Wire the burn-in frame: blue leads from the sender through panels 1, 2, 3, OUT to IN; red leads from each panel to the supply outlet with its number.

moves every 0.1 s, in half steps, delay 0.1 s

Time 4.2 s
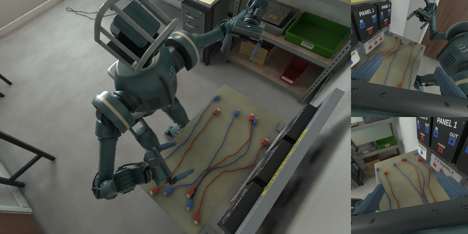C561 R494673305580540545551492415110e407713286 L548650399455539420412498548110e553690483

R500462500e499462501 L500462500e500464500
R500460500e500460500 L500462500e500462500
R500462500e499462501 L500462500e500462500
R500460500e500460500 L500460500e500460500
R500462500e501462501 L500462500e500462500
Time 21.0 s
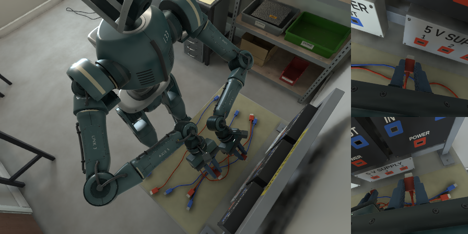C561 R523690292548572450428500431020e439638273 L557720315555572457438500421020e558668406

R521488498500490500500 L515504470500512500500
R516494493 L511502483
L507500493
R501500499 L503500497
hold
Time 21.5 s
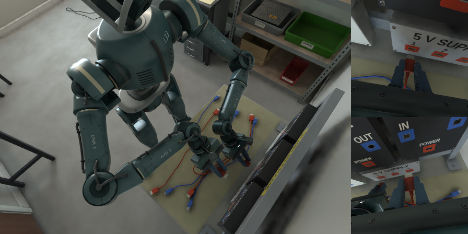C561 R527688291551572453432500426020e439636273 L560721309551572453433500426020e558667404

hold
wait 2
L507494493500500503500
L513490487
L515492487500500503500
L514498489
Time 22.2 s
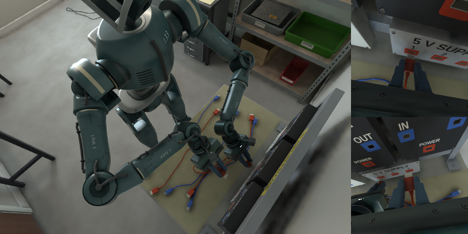C561 R527688291551572453432500426020e439636273 L562720308550573453433499426020e558666403

L517500486499500499500
L517498483
L518498482497500497500
L520498480496500496500
L521496481
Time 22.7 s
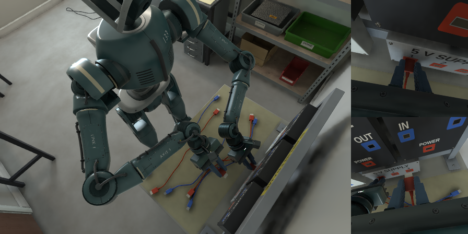C561 R527688291551572453432500427020e439636273 L565720305550573454433499426020e558665401

L521496481494500497500
L510498490496500499500
L499500501497500500500
L496500504
L494500503500500500500
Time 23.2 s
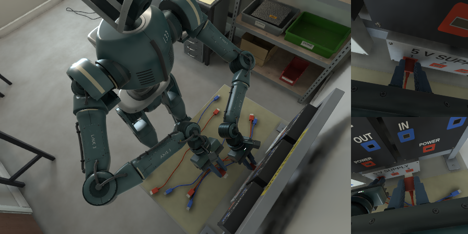C561 R527688291551572453432500427020e439636273 L565720305550573453433499426020e558665402

hold
R500500500
hold
L500500500500500500500
hold
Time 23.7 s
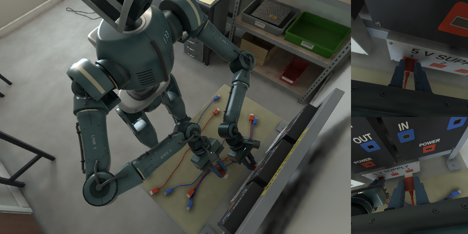C561 R527688291551572453432500427020e439636273 L565720305551572453433499426020e558665402

hold
hold
L499500501500500500510
hold
hold
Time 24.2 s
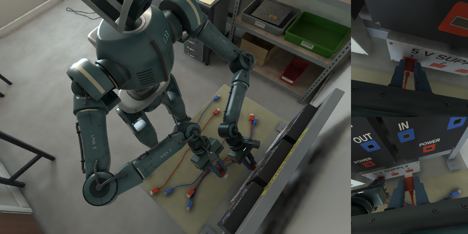C561 R527688291551572453432500427020e439636273 L565720305551572453433499426021e558665402

hold
hold
L496494504
L489484511501500499500
R501498504 L483474526501498499500
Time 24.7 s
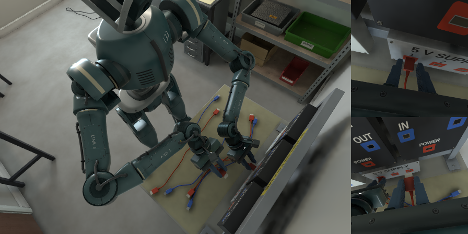C561 R527688291551572453432500426020e439636273 L564719306551572453433499426030e558665402

R504498507 L480470543501496499500
R516498518 L483476565500492500500
R526498531500498500500 L486488585500488500500
R538502541 L484500593500484500500
R551508545 L478506593500482500500
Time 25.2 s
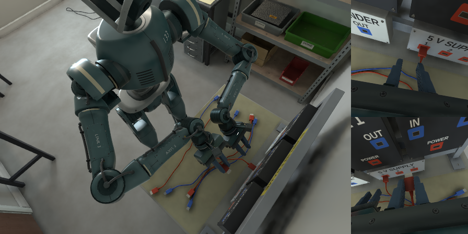C561 R531688296551572453433500426020e444637274 L559713323554572457438500421030e562665411

R567514543 L482506578500480500500
R579518536 L490500561500480500500
R577518522503500500500 L499494535500484500500
R565518508 L506492514500488500500
R545512497 L506494503
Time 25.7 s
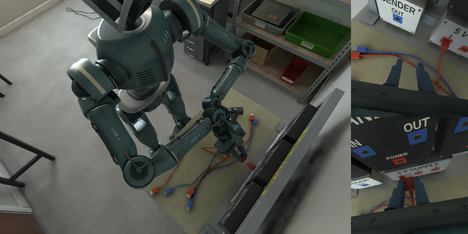C561 R550692305551573454433500426020e463640284 L557713339561572467452500412030e563668421

R527504493 L503498500500498500500
R511500494
R503500497
hold
hold
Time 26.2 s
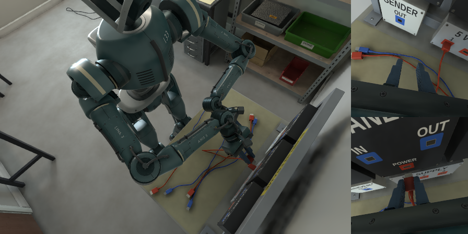C561 R555693304551572454433500426020e467641287 L557713339561572468454500411030e563668421

R511502491497500503500
R521506484496500504500
R521504484
R514500486
R514498486
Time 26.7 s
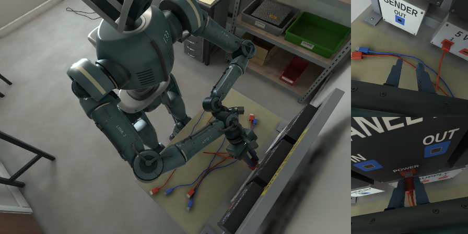C561 R559694301550573453433498426020e468641288 L557713339561572468454500411030e563668421

R518498484497500497500
R518496482
R521496479497500494500
R520496480
R520496480494502494500
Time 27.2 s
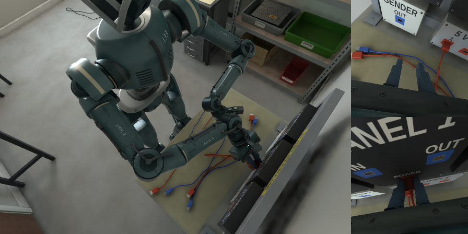C561 R561694299550573453433498426020e469641289 L557712340561572468454500411030e563668421

R510498490496502496500
R497498500499502496500
R494498503500502497500
hold
hold
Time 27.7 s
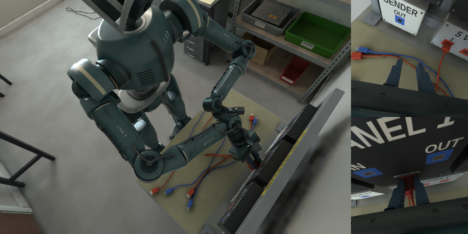C561 R561694299550573453433498426020e469641288 L557713339561572468454500411030e563668421

hold
R500500500500500500500
hold
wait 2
R497500500500500500510
hold
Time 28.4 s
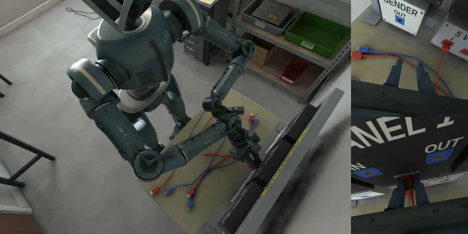C561 R561694299550572453433498426020e469641288 L557713339561572468454500411030e563668421

hold
hold
hold
R496494504501500499500
R490486510503500497500
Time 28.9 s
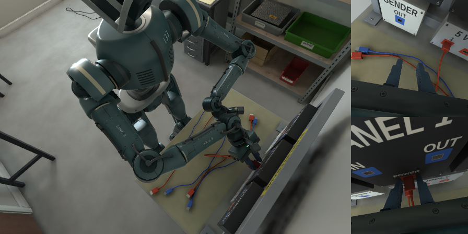C561 R560694299550573453433498426030e469641288 L557713339561572468454500411030e563668421

R476474513501504499500 L503498503500496500500
R460466514500508500500 L507498507500490500500
R445468505500514500500 L513496515500482500500
R433476493501522501500 L520494523500474500500
R429488483501528501500 L527494527500468500500
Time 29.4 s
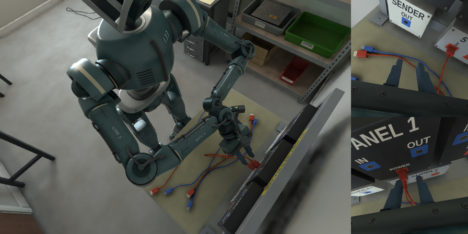C561 R550686302547572450427500432030e465639285 L559712342564572474463500407030e562668421

R429498478500530500500 L530496530500464500500
R433508474500530500500 L528496528500462500500
R436516471501530501500 L527496527500462500500
R445526471501530501500 L524498524500464500500
R450532471500530500500 L524500521500464500500
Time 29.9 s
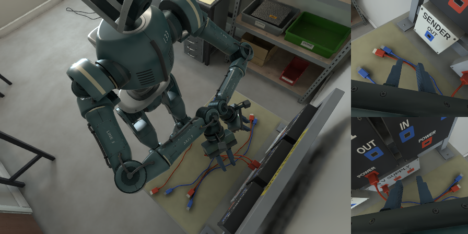C561 R532688295532573439411500454030e458640281 L567711349569573497497500400030e561670419

R455538469499532501500 L523502520500464500500
R459542468501532501500 L521504518500462500500e497498480
R462546471501530501500 L521506515500462500500e511472472
R464544471500530500500 L520506514501464499500e521454467
R467542473500530500500 L517508511500464500500e517458466
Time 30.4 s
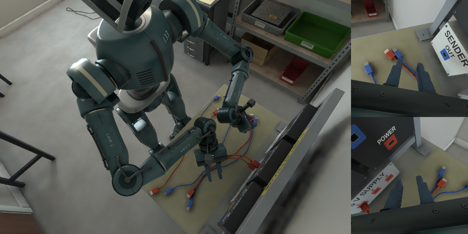C561 R520699287513573433402500482030e453647280 L573712354565573522531500405030e561669414

R467540476501530501500 L516512510500464500500e508470469
R467536479501530501500 L514514508500462500500e501480470
R469534480500530500500 L511516506500464500500e497488472
R469536483500530500500 L510518504499464499500e493494473
R469538486500530500500 L509518503499464499500e489500475
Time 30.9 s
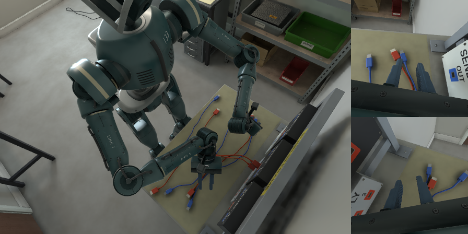C561 R511709281493573432401500511030e451653281 L577716357554573543562500422030e563661406

R467540487500530500500 L506520503499464501500e486502475
R467542490501528501500 L506522503499464501500e489494472
R469544492501528501500 L506522503500464500500e490490470
R472544495500528500500 L506520500499466499500e488490469
R479534496501522499500 L504516499499474499500e489494477
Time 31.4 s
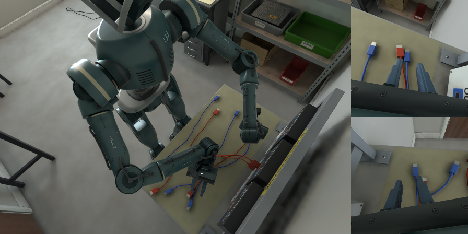C561 R502720278474573437407500538030e449660284 L578722358535573559586500448030e559660398

R486522497501514499500 L503510500500484500500
R490512499 L501506501500492500500
hold
hold
hold
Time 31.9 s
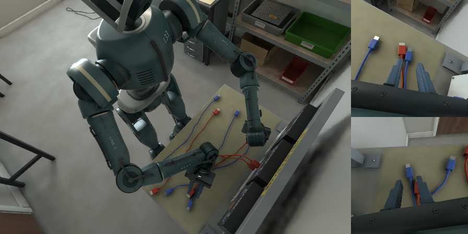C561 R499725278469573439411500546030e449663285 L579724357529573562591500458030e557659394

hold
hold
R501500499
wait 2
R500500497 L506508511500500500496
R497502492 L511518523500498500500
R493506484 L514528531
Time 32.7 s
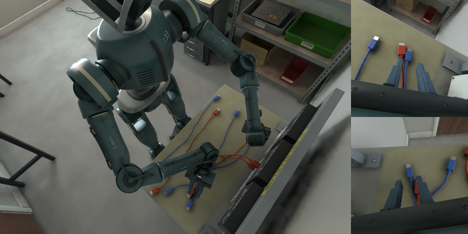C561 R499725277469573439411500546030e449663285 L579725358529573562591500458029e558660395

R490510482 L516532532499498501500
R489514477 L510528521
R487516473 L506522508
R487518476 L501512501
R490518482 L501506499
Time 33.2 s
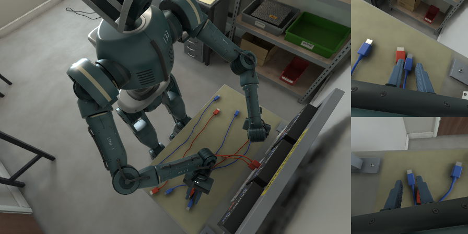C561 R496728272469573439411500546030e445663284 L582732365528573562591500459026e558663399

R496520490 L507504496500502500500
R497520494 L513502493500504500500
R499520499 L514506494500508500500
R500516500 L513510496500512500500
R500510500 L511508503500514500500
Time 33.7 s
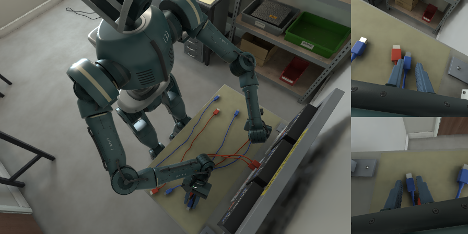C561 R495733269469573439411500546030e444664285 L584733364530573561590500456026e557663398

R500506500 L509504506500514500500
L506504506
L503502503500502500500
L500500500
R500500500500502500477 L499500499500500500481
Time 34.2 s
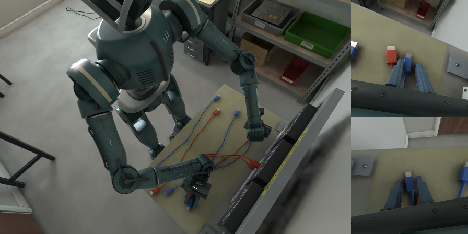C561 R495735269469573439411500546030e444665285 L586735364535573558586500449026e558663400

hold
L500500500
hold
hold
hold
R499490501500496500500 L497490500500504500500
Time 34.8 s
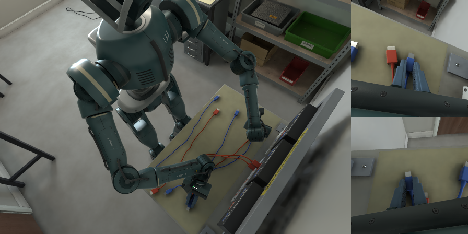C561 R495735269469573440411500546015e445665285 L586735364535573558586500449015e558663400

R497478509500490500500 L492480503500508500500
R494466523500484500500 L483470509500516500500
R493460541499480501500e487480485 L473466516500524500500
R493462561499476501500 L459474524500530500500
R495468574500476500500 L451484530503534500500
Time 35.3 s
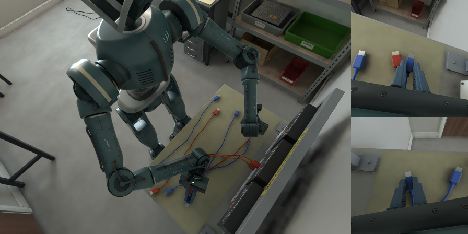C561 R494728274476573436407500536015e442662282 L583729366542574553579500438015e563661406

R498472579500474500500 L448492533503536500500
R500474579500474500500 L448494530501536501500
R503472576500474500500 L451494527501536501500e513490532
R509470573500474500500e534492508 L455494526501536501500
R516468566500474500500e551472505 L462494519500536500500
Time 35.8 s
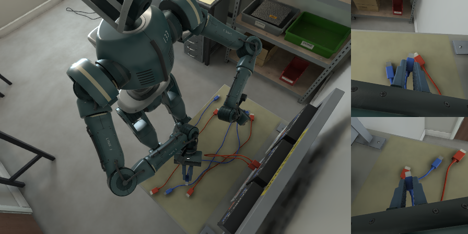C561 R494720295492573432401500512015e444662283 L569725374558573536553500415015e567659418

R523464562501472501500e561456504 L468496513500536500500
R533460552501474501500e564446507 L477496506501536501500
R541456544500474500500e564438510 L486494497501536501500
R551452534500472500500e561424510 L496492487500536500500
R561448526500472500500e557414511 L503492480500538500500
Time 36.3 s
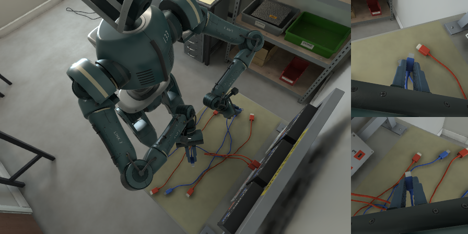C561 R501709311510573432401500486015e459650285 L561724377567573514521500402015e569656423

R569444518500474500500e550408515 L514492472501538501500
R578442512500474500500e534420511 L522492463501536501500
R582446505500472500500e520446511 L531492457499536501500
R586448501500472500500e513454507 L535492450499536501500
R591450499500472500500 L539494449500536500500
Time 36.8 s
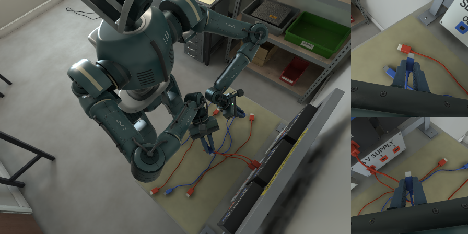C561 R521694315526573437408500461015e471629288 L566722368567573490485500401015e572649426

R591456499500472500500 L541496447500538500500
R589462501500474497500e510486510 L541498447500538500500
R588468502500474497500e511496511 L542500446500536500500
R582476505500472500500 L539502446501536501500
R579480505500474500500 L539504449501536501500
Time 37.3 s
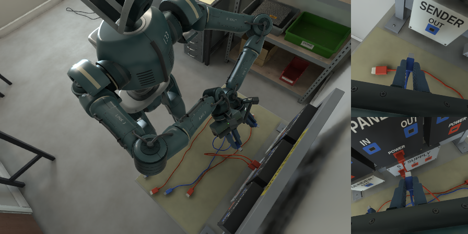C561 R546683315541573446420500440015e474622291 L577721353560573467452500412015e575642428

R569486501500478497500 L536504455500528500500e501480493
R557492494500484497500 L534502460499520501500
R538498490 L524502470499512501500
R521500490500496500500 L515502484500506500500
R508500494 L507498493
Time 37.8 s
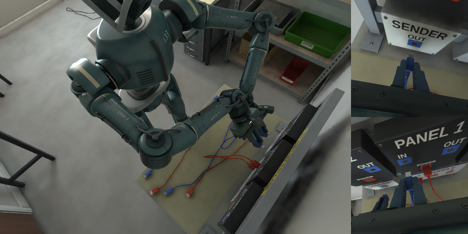C561 R563680314550573453432500427015e478621295 L586722342550573454433500426015e575638427

L503498497
hold
R500500500
hold
hold
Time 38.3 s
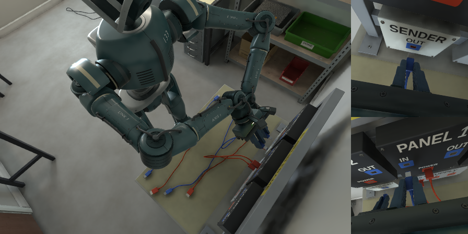C561 R564680313550573454433500426015e478621295 L587721341550573454432500426015e575638426

hold
hold
hold
hold
hold
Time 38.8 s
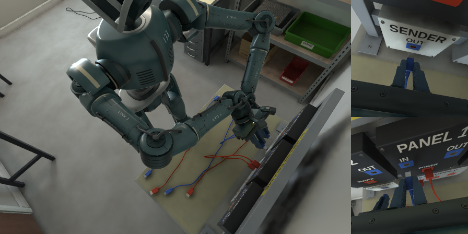C561 R564680313550573454433500426015e478621295 L587721341550573454432500426015e575638426

hold
R508498491499500501500 L507498493
R517496483497500503500 L514498483499500501500
R518496484 L513498482
R515498487 L514498486
R518500484499500499500 L517498483
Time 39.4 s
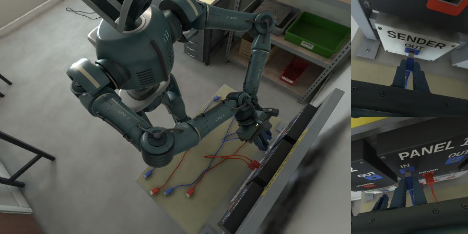C561 R567679311549573453433498426015e479621296 L589721338550573454432499426015e575638424

R522498477 L523498480499500499500
R525498477497500497500 L525500477497500497500
R528496474496500493500 L527498476
R527496476 L525498477496500496500
L525498477496500496500
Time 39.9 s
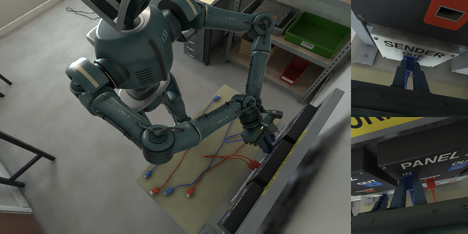C561 R569679308549574453433498426015e480622297 L592721336550573453432499426015e574638422

R514498489497500494500 L511498489499500499500
R499500501499500496500 L497500503500500500500
R496500504500500497500 L494502506500500500500
hold
hold
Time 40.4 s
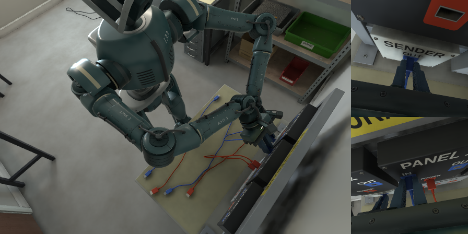C561 R569679308549573453433498426015e479622296 L592721336550573453432499427015e575638423

hold
hold
R497500503500500500510 L494502503501500501510
hold
L497500503
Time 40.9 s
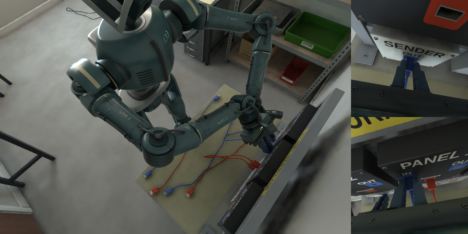C561 R569679308550573453433498426018e479622296 L592721336550573454432499426019e575638422

hold
R497496500 L499496501
R493488504501500499500 L494486506500500497500
R483478511503502497500 L489476514500498497500
R469468517501506499500 L480470523500492500500
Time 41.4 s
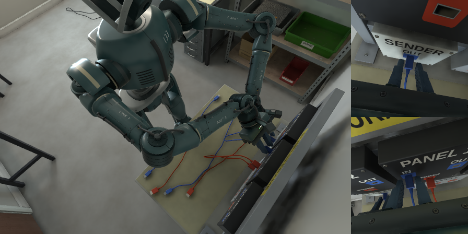C561 R568678309550573454433499426025e478621295 L591720337550573454432500427025e575637423

R455468514500512500500 L480470528500484500500
R446476506501520501500 L489476531500474500500
R442488496501526501508 L496484530500468500508
R442496490500530500500 L499490527500464500500e498502484
R445504488500532500500 L499494527500462500500e498500479
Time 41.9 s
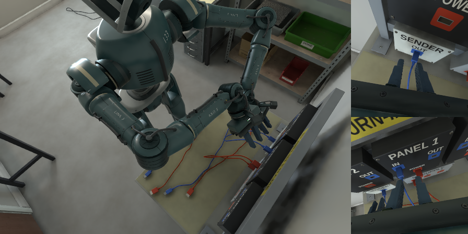C561 R556671312543573448423500436029e475617293 L587713344558573464447500415029e575635426

R448510485501532501500 L502494527500462500500
R450520482500530503500 L502498527500462500500
R455528480499530501500 L499502527501462499500
R459534476500532500500 L499504527500462497500
R462542473501532501500 L499506527499462499500
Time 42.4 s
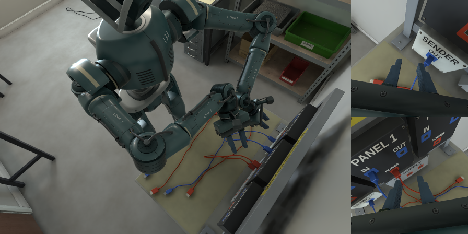C561 R542675307527573437408500461033e474619291 L587712352566574487480500402033e575637421

R463546472501530501500 L500508525500462500500
R464548473500530500500e499524496 L499510524500462500500
R467550473500530500500 L496512524500464500500
R467550473500532500500 L494512523500464500500
R466552475501532501500 L496512521500462500500
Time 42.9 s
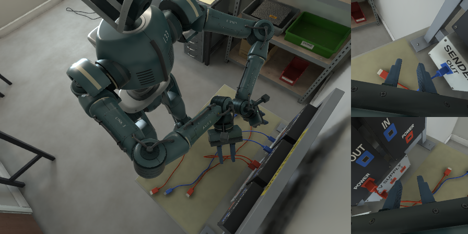C561 R532687300508573432401500489033e473627290 L587714359567573511516500401033e573642417

R467550476501530501500e501516501 L496510521500462500500
R465546479500530500500e501508501 L493510521500462500500e493514484
R465542482500530500500e497518500 L493510521499462499500e491510483
R463544483501530501500 L493512518499462499500
R463546486501530501500e493528499 L492514520500462500500
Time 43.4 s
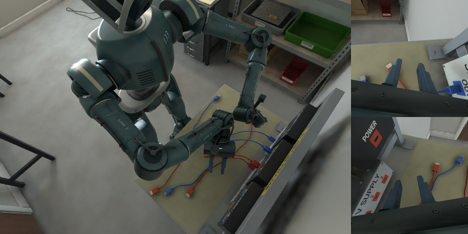C561 R522700294487573433402500519033e472633289 L585717365559574534550500414033e571646412

R462544488500532500500e497514500 L492512517500462500500
R463542489500530500500e497512500 L492512517500464500500
R465544490500530500500e494524500 L490512518500464500500
R463548489501530501500e490532499 L489514517500462500500e493506487
R463548489501530501500 L490514516500462500500e496494482
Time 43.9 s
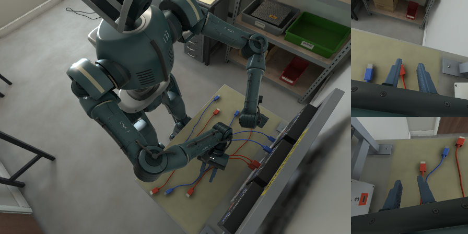C561 R511713291469573440411500546033e471639289 L583721370543574553578500437033e568651409

R466546492500530500500 L492512514499466499500e498490484
R473540493500524500500 L492512511499472499500e499496490
R482530496500516500500 L492510509500480500500e497502494
R490516496500510500500 L496504504500488500500
R496506499
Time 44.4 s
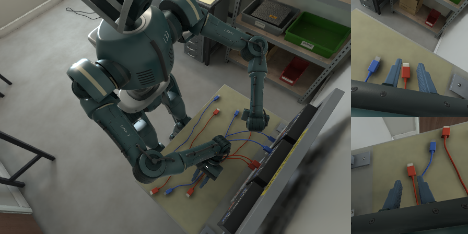C561 R503724288455573449425500566033e468647290 L580725373526573563593500462033e567650406

hold
hold
hold
R491504492 L499506499500496500500
R483508483500498500500 L499512496500492500500
R473516473501496499500 L499522490500490500500
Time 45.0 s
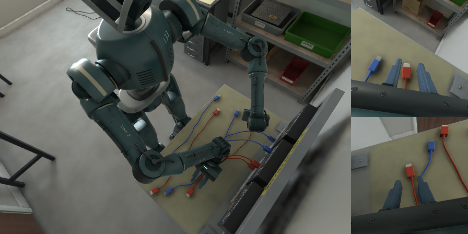C561 R502725288454573450426500567033e467647289 L580725373524573564594500465033e567651406

R470524468501496499500 L497528489500488500500
R474532475 L499532493500490500500
R487534487500498500500 L501534499
R494526494 L501528501
R499518499 L500520503
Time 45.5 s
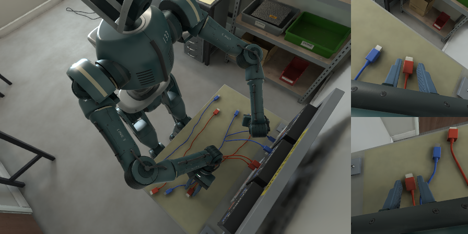C561 R496732281456574449424500565033e462650286 L579733372518573566596500473033e563656401

R500510500
hold
hold
R500498500500500500477 L500502500500500500477
hold
